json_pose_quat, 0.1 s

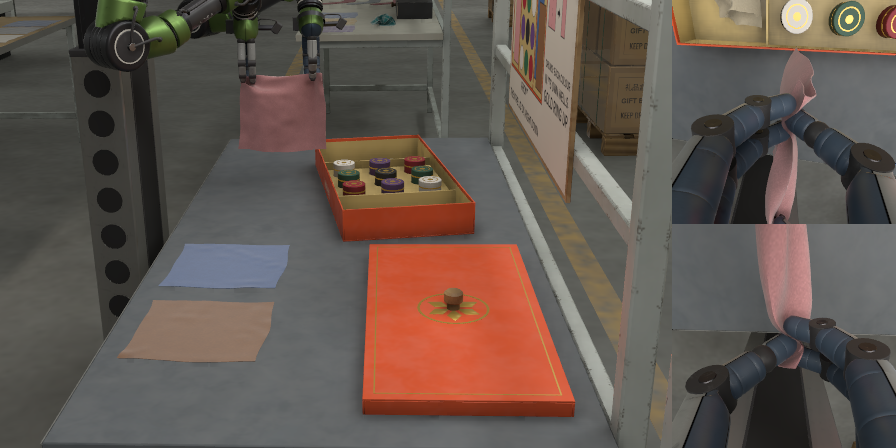R 199 14 1078, -1 0 -100, 19 -98 0, 0, tips 0 0 143, 12 8 147, -12 13 143. L 348 44 1081, 0 0 -100, 19 -98 0, 0, tips 0 9 145, 12 0 146, -12 -1 147. Base. Camera 672 -2089 1480, -12 93 -34, 99 12 -2
{"right": {"position": [0.199, 0.014, 1.078], "rotation": [0.001, -0.995, -0.095, 0.005], "gripper": 0.000, "thumb": [0.000, 0.000, 0.143], "index": [0.012, 0.008, 0.147], "middle": [-0.012, 0.013, 0.143]}, "left": {"position": [0.348, 0.044, 1.081], "rotation": [0.001, 0.995, 0.097, 0.002], "gripper": 0.000, "thumb": [0.000, 0.009, 0.145], "index": [0.012, 0.000, 0.146], "middle": [-0.012, -0.001, 0.147]}, "base": [0.000, 0.000, 0.000]}

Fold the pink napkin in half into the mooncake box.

{"right": {"position": [0.243, 0.032, 1.084], "rotation": [0.001, -0.994, -0.108, 0.005], "thumb": [0.000, 0.019, 0.130], "index": [0.012, -0.015, 0.136], "middle": [-0.012, 0.005, 0.140]}, "left": {"position": [0.392, 0.067, 1.087], "rotation": [0.001, 0.994, 0.110, 0.001], "thumb": [0.000, -0.016, 0.131], "index": [0.012, 0.019, 0.135], "middle": [-0.012, 0.019, 0.135]}}
